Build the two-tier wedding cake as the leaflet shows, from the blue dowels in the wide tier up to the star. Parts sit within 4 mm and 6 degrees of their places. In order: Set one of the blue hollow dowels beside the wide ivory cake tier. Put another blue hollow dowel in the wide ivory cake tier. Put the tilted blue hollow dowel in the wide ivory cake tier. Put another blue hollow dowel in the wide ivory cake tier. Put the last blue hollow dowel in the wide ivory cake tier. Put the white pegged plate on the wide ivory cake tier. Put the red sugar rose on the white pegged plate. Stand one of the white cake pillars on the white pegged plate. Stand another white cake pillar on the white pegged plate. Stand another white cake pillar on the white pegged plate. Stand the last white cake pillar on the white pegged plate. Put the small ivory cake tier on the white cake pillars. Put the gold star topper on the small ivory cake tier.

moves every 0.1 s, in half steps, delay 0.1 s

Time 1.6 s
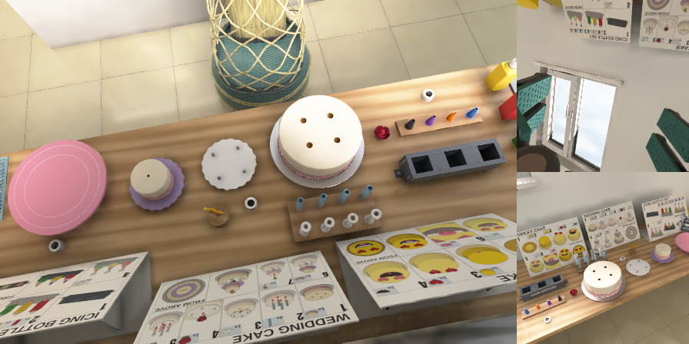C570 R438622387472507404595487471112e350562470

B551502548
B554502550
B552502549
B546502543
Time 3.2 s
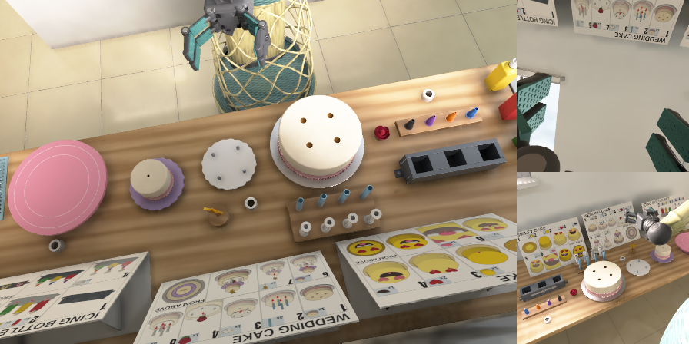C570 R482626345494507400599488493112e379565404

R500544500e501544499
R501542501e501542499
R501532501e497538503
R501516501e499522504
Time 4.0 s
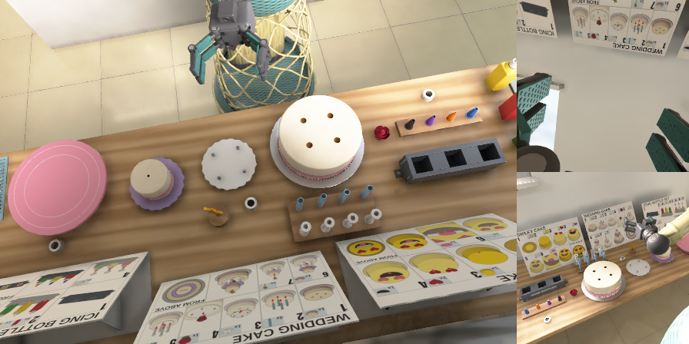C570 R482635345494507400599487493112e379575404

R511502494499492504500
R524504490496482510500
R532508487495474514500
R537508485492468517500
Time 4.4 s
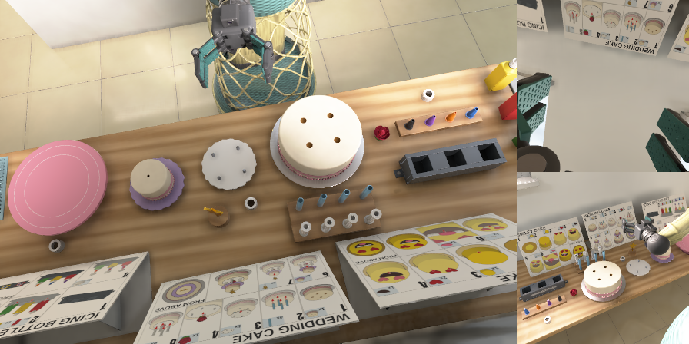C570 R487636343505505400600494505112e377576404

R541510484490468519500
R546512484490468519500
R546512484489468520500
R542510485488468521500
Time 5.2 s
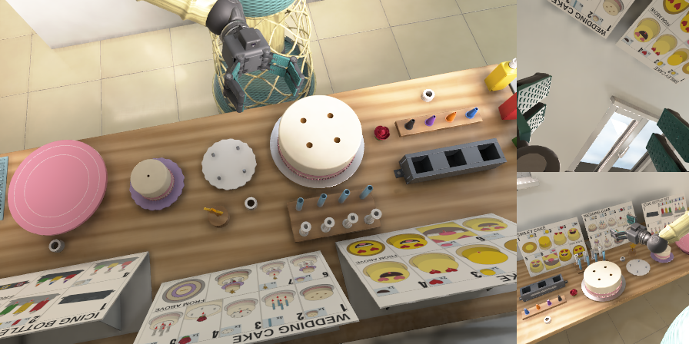C570 R504641337546498411586526544112e375580403

R534514491486472523500
R534512491485474524500
R532512492485474524500
R532514492485474524493
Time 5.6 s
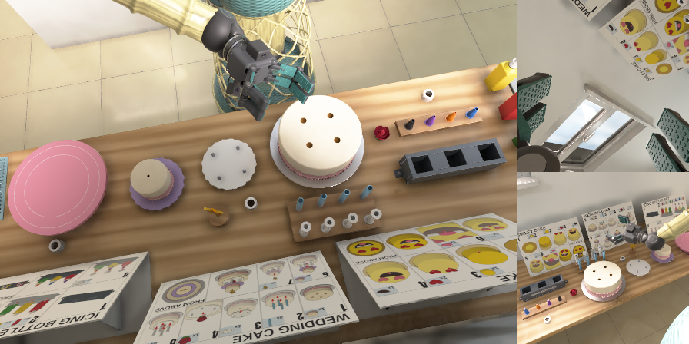C570 R512644334565498424567549556112e375581402

R531516494485476524500
R530516492483476526490
R530516492483476526500
R527514492483478526494
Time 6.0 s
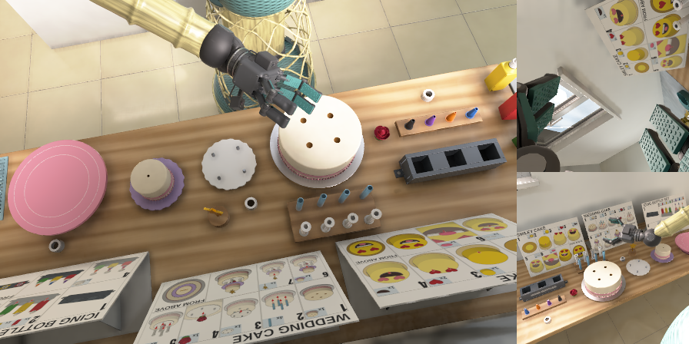C570 R519647333577503437546567559100e377581400

R525516494483478526500e514496494
R527518495483478526495
R525518494482478524500
R524518493482480524495
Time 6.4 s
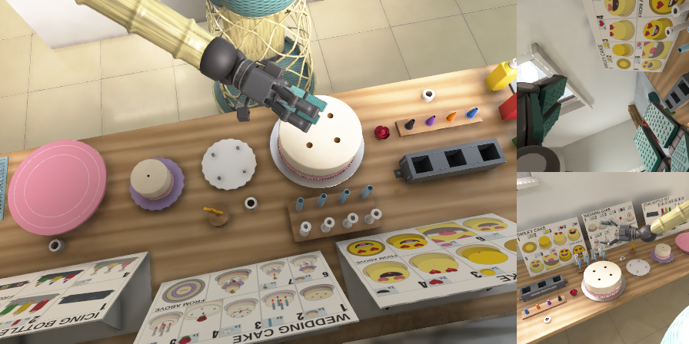C570 R524651331585510448525580555089e379581399

R521518493483480526500
R523516494482480527494
R521518493482480527500
R520520491482480527495
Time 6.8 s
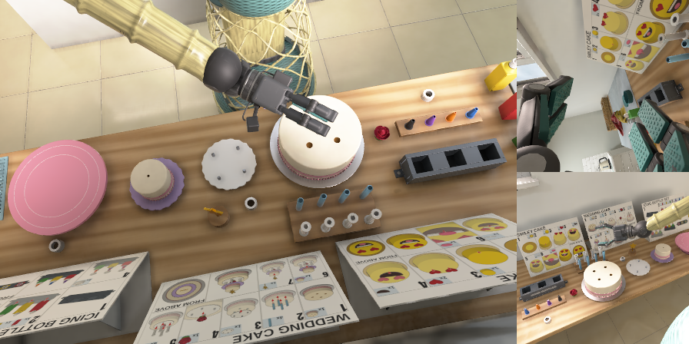C570 R530655330589523460496590544078e382583395

R520520491482482524500
R520520491482482524495
R520518494482480527500
R517520491482482527496
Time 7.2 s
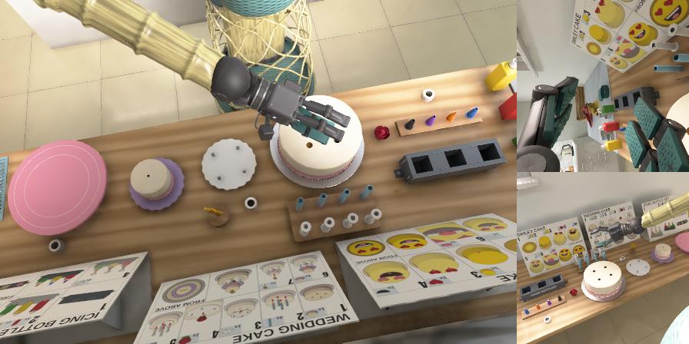C570 R534659328588534468476592530067e382588391

R514522488482482527500
R518520490482482527495
R514520488481484526500e505546472
R515518490481482526495e515530476
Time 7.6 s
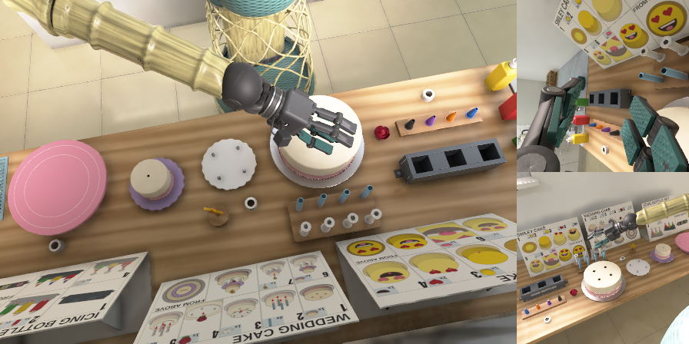C570 R537664325584548474453588513058e381601384

R514520488482482527500e526514478
R514520488484484529496e534500482
R513518487482484527500
R513518487481484529495
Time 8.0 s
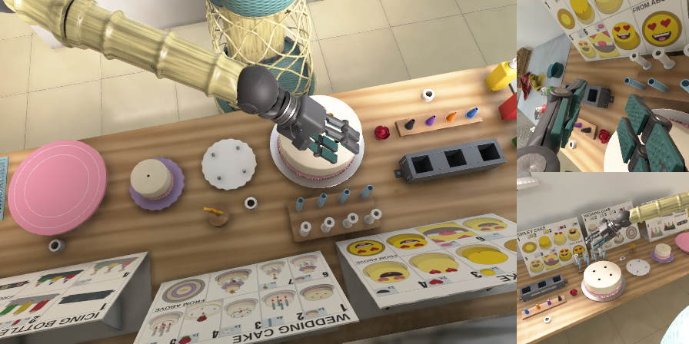C570 R540669322574563477434574491049e388604378

R511518486482486530500
R511518486482486530496
R511518486482484530500e548480491
R508516483482486530495e549480492
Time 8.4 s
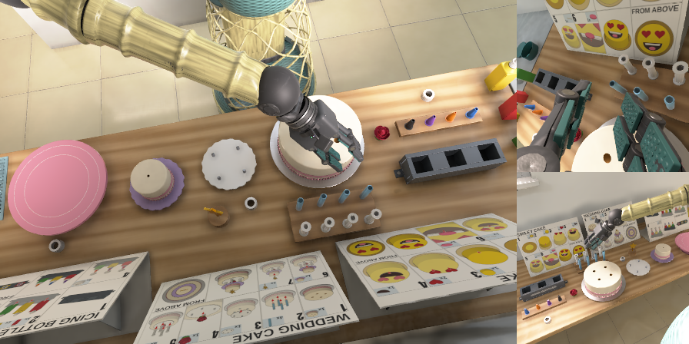C570 R542673319561575476421555473039e398600376

R508518483484486531500
R510516484484486531500
R510514484482488530500
R507514481482488530500
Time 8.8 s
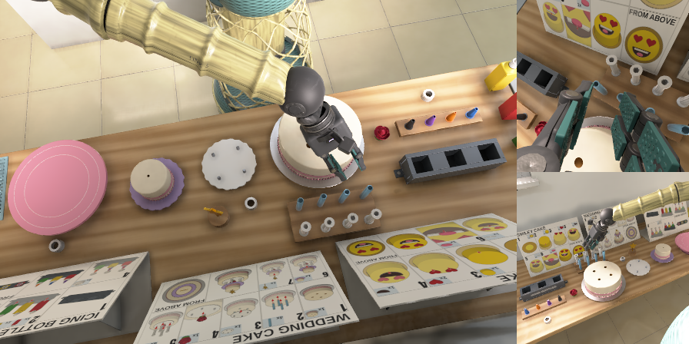C570 R544677315546584471415532458034e411594375

R507514481484488531500e562478499
R507516481485490533497e562480499
R507528484486490529500
R507536484489492523500
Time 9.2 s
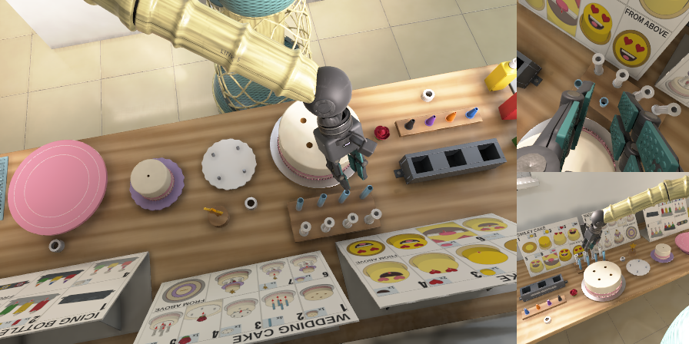C570 R546682311528589465415507448031e424590374

R505544489493496513500
R504542493
R501526499
R500508500
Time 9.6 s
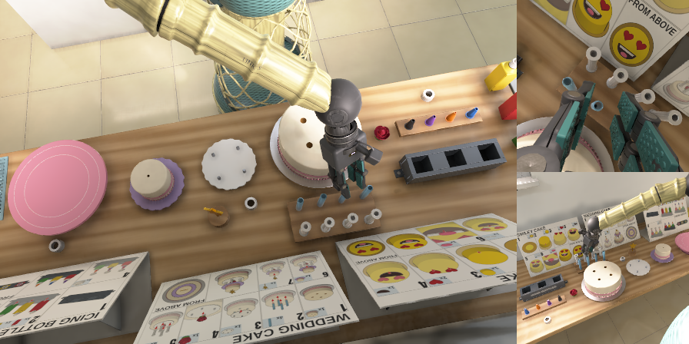C570 R546690309524590463415500447031e430591373

hold
hold
R510518490e513518490
R518538478499500501496e524530481
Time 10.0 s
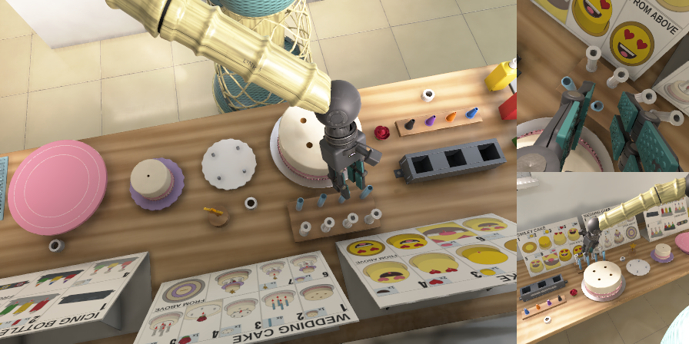C570 R547690309524589462415500447031e430591373

R517546480
R510536490
R503518500
hold
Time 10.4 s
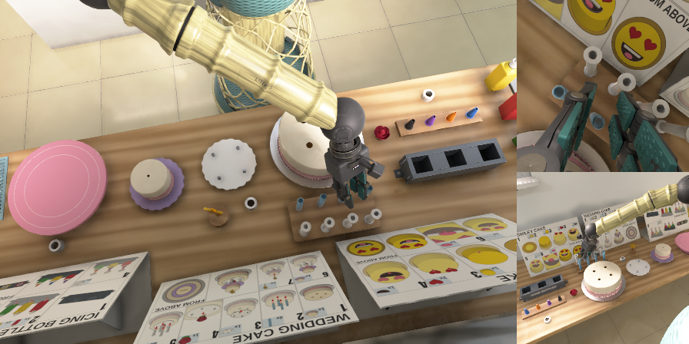C570 R550699305523590462415499447027e435596370

R500500500
R500500500500500500473
hold
hold
hold
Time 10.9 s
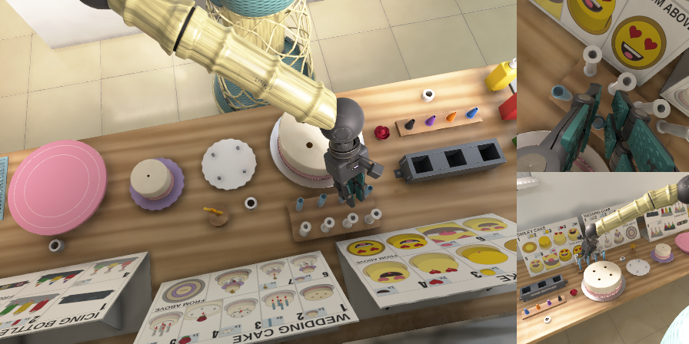C570 R550699305524589462415500447015e435596370

hold
hold
R501474501
R499446501e486482512
R486424512500502500500e471470519
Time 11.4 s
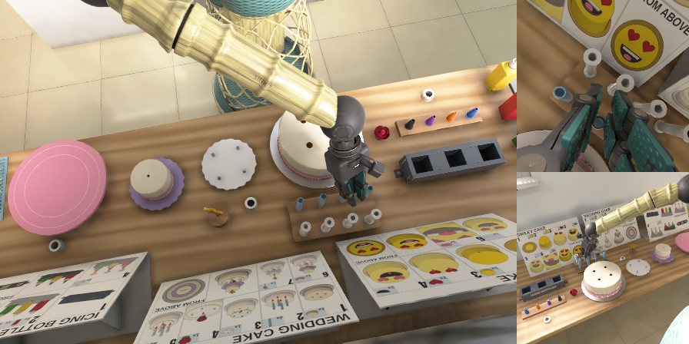C570 R550694306524589462415500447015e434594371

R471422522503504500510e459460525
R448436531503506500506e447458529
R434462531501508501515e441468529
R439506508501508501500e455494512
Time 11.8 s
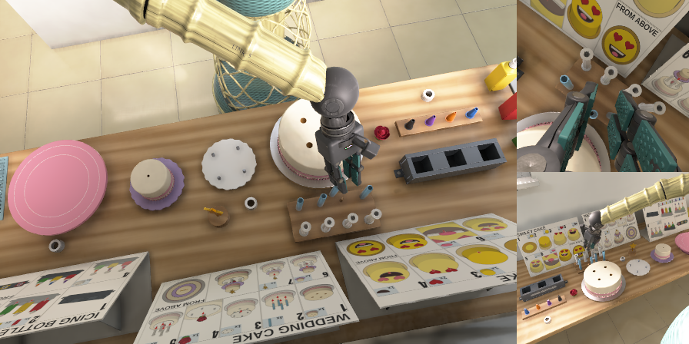C570 R541681311522590462414500450022e426587376

R454542481503508503500e479516493
R477556475e498524484
R494542483
R499520496
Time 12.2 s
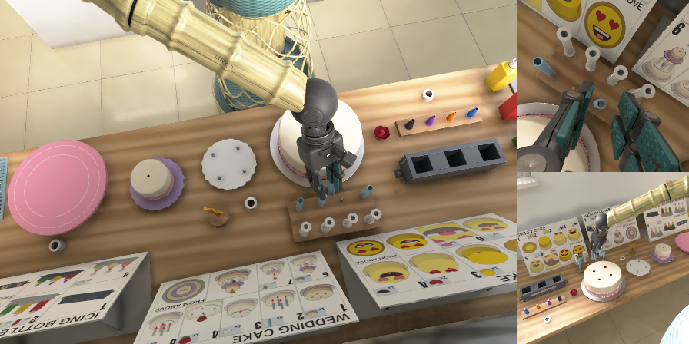C570 R533690307520590462412500453032e421590375

hold
hold
hold
R508518486
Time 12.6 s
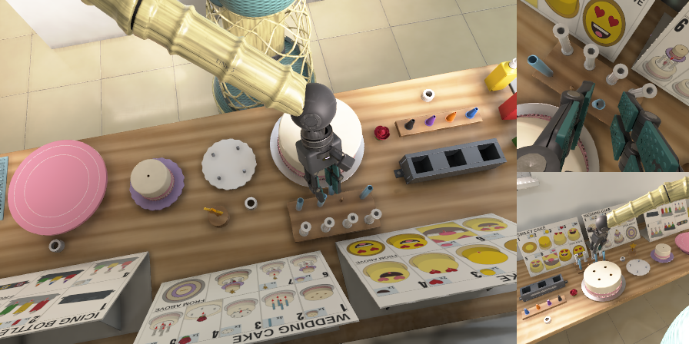C570 R533690307519590462411499454032e421590375

R515536473500500500495
R514546474
R507538487e511524486
R501518496
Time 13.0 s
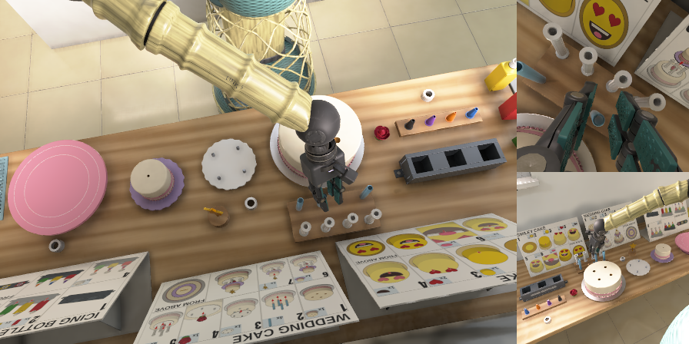C570 R535699303519591462411499454027e425595371

R500504500
hold
R501500501500500500473
hold
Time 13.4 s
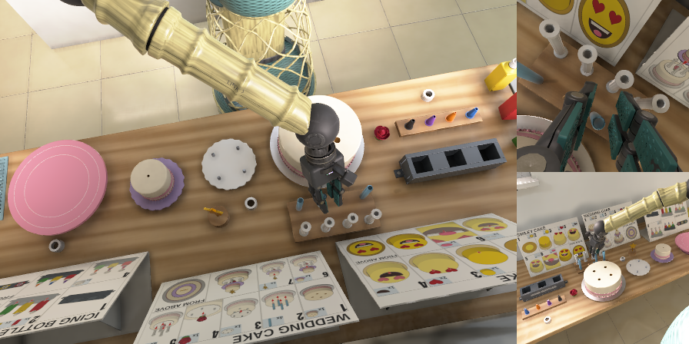C570 R535700303519590462411499454023e425596371

hold
hold
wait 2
R500474500
R500446503
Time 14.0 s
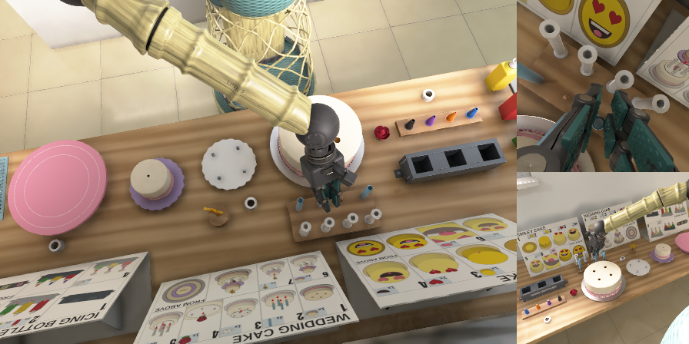C570 R535698302520590462411500454015e425595372

R496424518e476468522
R494416535500498500500e468462527
R490422554500496500500e464456535
R487434571500496500500e461456537
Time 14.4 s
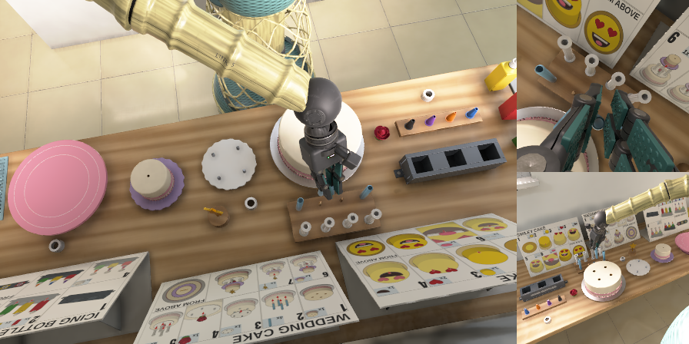C570 R534681310520590462412500452015e419586378

R484450582500496500500e461458537
R485462588501494501500e462462536
R485472594503494500500e464468535
R485480596503494500500e467470535
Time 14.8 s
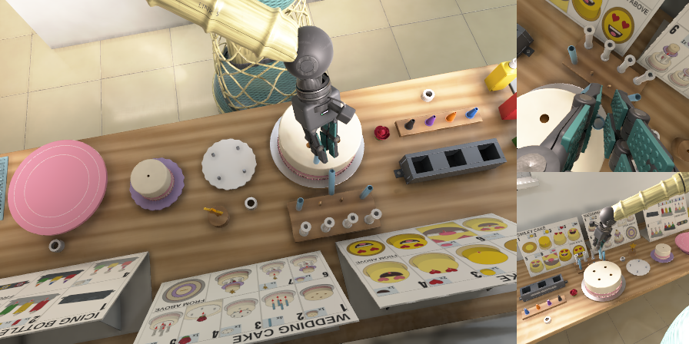C570 R531672326522590462414500449015e412579384

R483486598501496501500e468472533
R485494596501496501500e472476532
R487512588501494501500e481482523
R490528574e490490513
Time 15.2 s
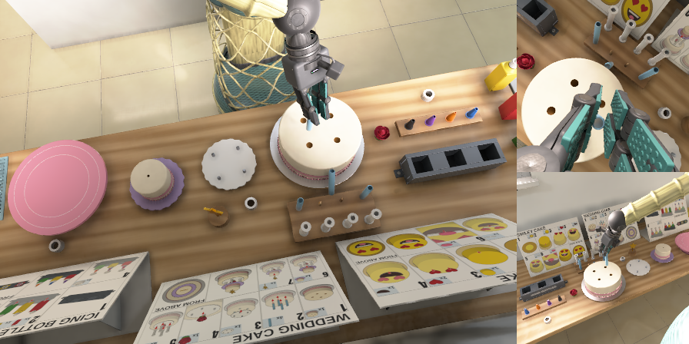C570 R527671350523590463416499446015e404572393

R495536545503498500500e500498500
R498536520e507504493
R500524506e504504493
hold
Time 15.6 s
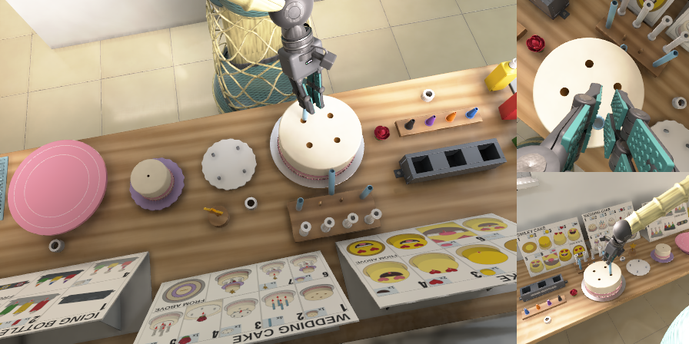C570 R526677356523590464417500445015e405572393

hold
hold
R500502500
R499504501499500501500
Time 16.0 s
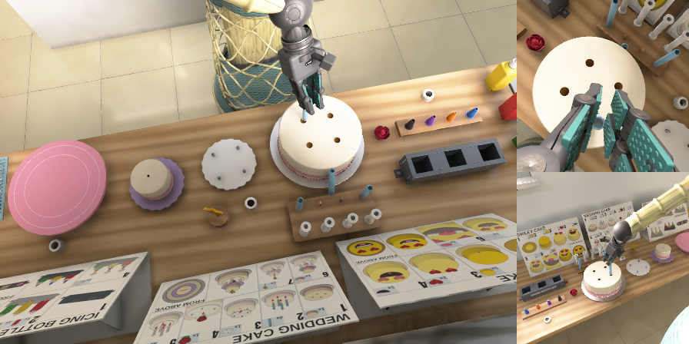C570 R526677356524590464417500445015e405572393

R499506501
R499508501499500501500
R499510501
R500508500
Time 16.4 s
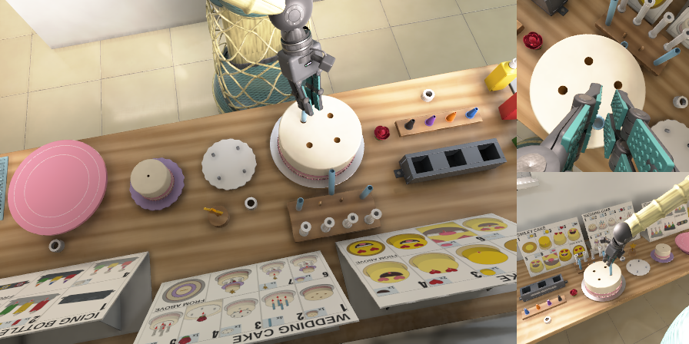C570 R525679356523590464417499445015e406572392

R500506500
R501504501
R501502501
hold
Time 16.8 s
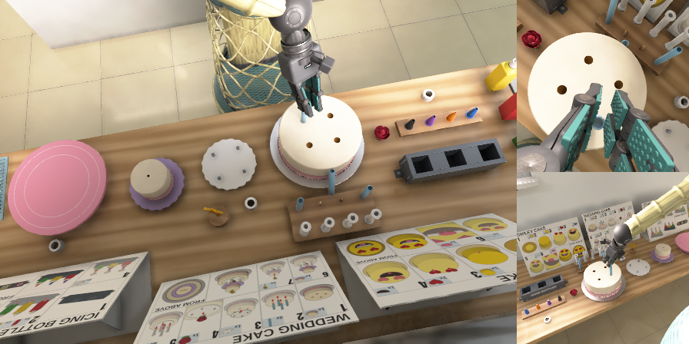C570 R525680356523590464417499445015e407572392

hold
R500522500
R500546500e514516480
R500560500e519522474
R500562500e521522476
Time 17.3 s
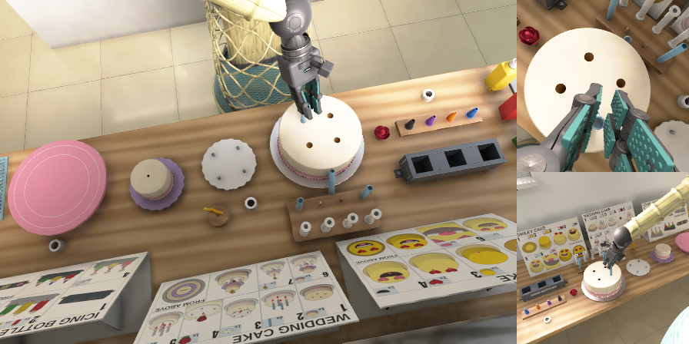C570 R525687356523590464416499445015e409575389

R501552501e518522478
R501538501500500500513
R500520503
R500506503
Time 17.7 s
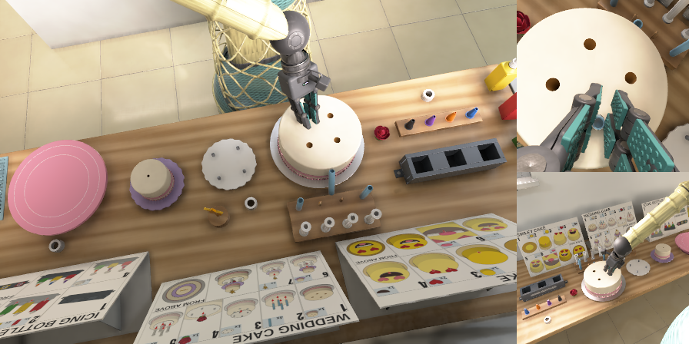C570 R525697356522590464416499445015e412578385

hold
hold
hold
R501476493500502500500
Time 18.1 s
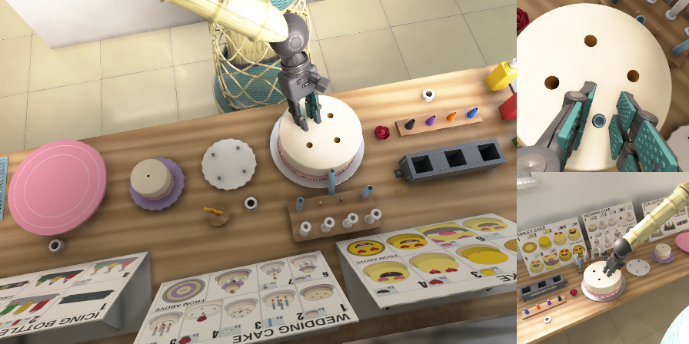C570 R525698356523590464416499445028e413578385

R505456483500506500503
R515460459500512500500e510492504
R527476432503518500500e528504488
R534490416504524501500e548510479
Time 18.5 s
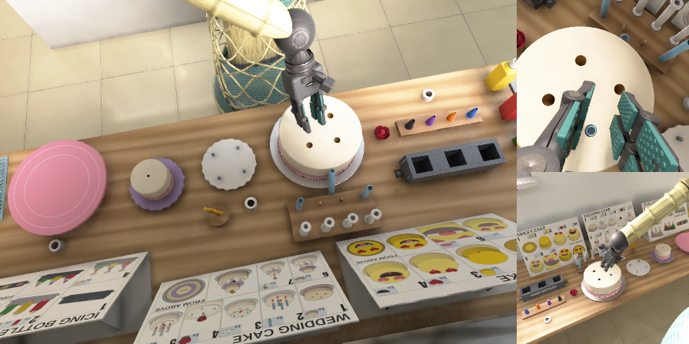C570 R527690350520590463413499451031e413576387

R537494416504528501500e558512478
R538496417503530500500e563514478
R537498419501528501500e563518478
R534506424501524501500e558522478
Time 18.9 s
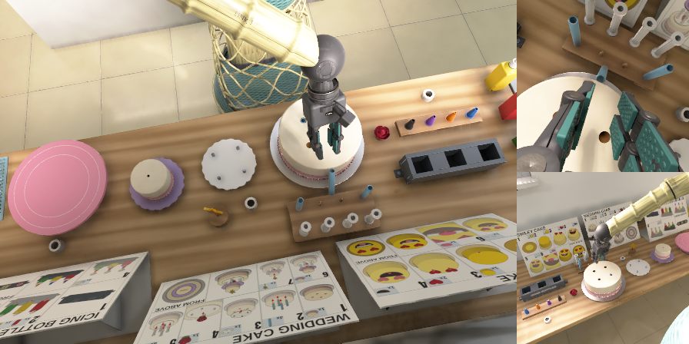C570 R535689331511592463405500470031e425579382

R529514436500518500500e551524479
R519524457500512500500e538522484
R511528477e524518487
R506518491499502499500
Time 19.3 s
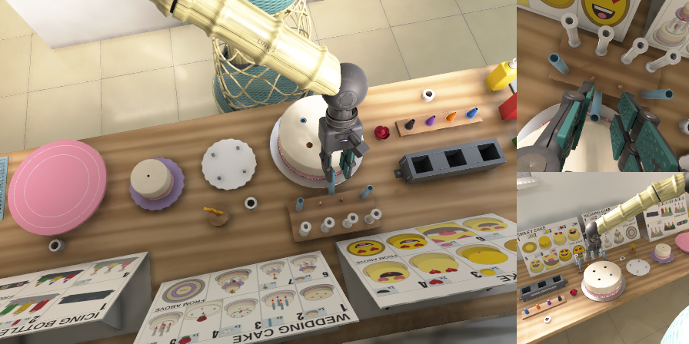C570 R541693319506593464402500482031e436584377

hold
hold
hold
hold
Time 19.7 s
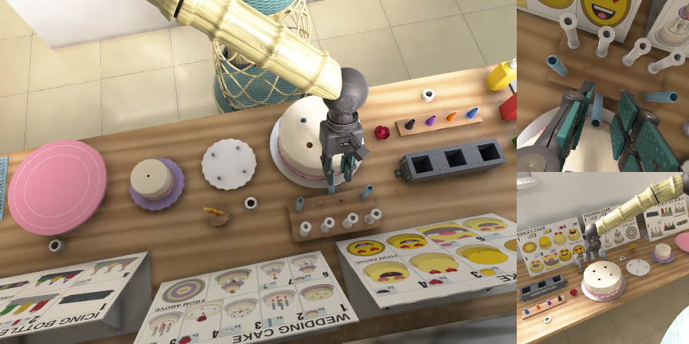C570 R541695318507593463402500482031e437586376

R499518501
R500536503500496500496
R501540501
R501532501e507516490
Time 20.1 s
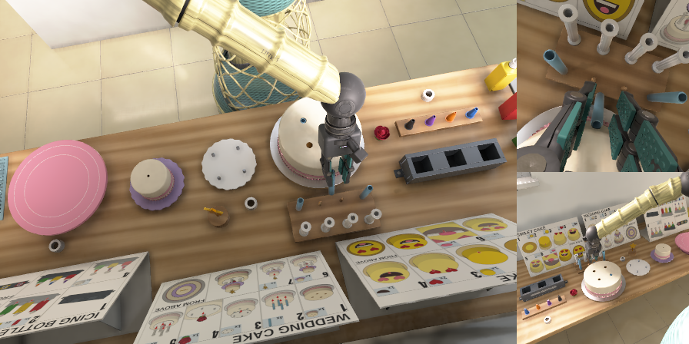C570 R541701318507593463402500481027e439588375

R501516501
hold
hold
R500500500499500501473
hold
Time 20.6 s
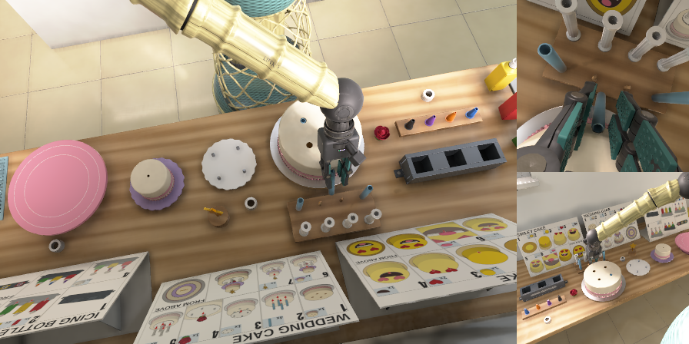C570 R541703318507593463402500481027e439589374

hold
hold
hold
hold
R500474500
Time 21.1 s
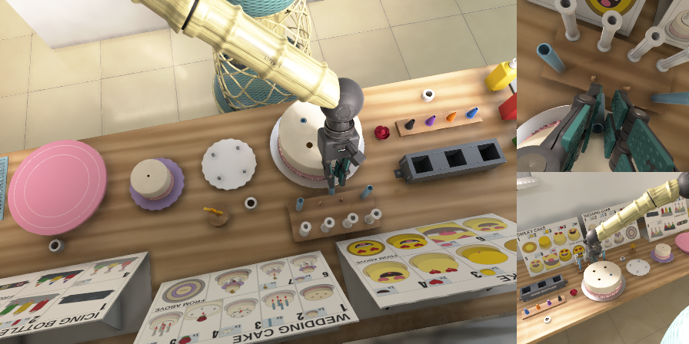C570 R541703318507592463402499481015e439589374

R501446499e486482512
R503420500e479474516
R503412503503500500500e479472519
R507420513514496503500e483486512
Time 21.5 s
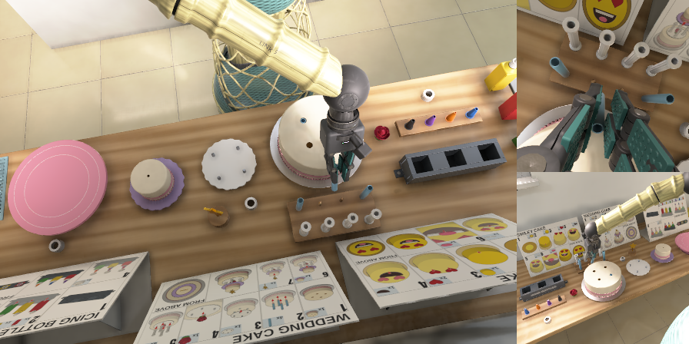C570 R542690318507593463402500481015e437585376

R510438524526494508500e490504499
R512456534530492509500
R512470542533492509500
R512482551533490509500
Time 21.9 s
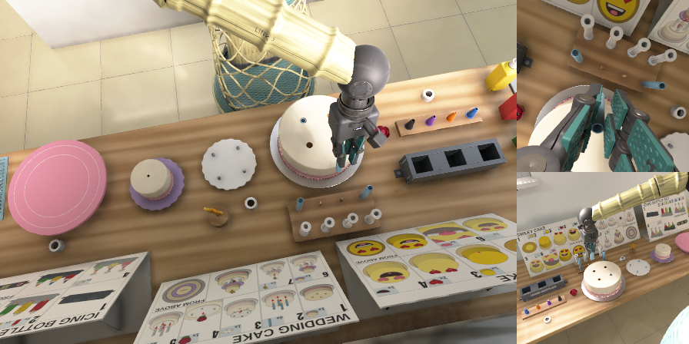C570 R544677324504598481403499476015e434584377

R514490555533490509500e515524484
R512502551531492508500e517528483
R511514544527494507500e517526483
R508528530516496504500e515524484
